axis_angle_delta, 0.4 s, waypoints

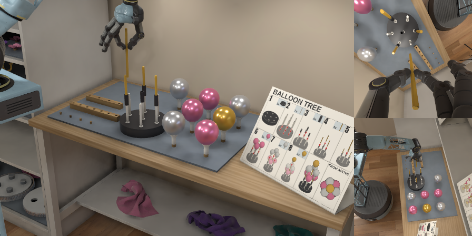R 707 93 352, -1 17 -98, -87 48 10, 3, tips 0 -16 175, 30 94 176, 0 10 177, -30 94 176. Camera -535 -1323 910, 67 61 -43, 68 -74 0

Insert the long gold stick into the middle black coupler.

position: -0.8 -9.3 2.5; rotation: -0.01 0.04 -1.00 10.2; gripper: 0.0; thumb: 0.0 1.9 -0.9; index: 0.0 0.0 0.1; middle: 0.0 -3.0 -1.6; ring: 0.0 0.0 0.0
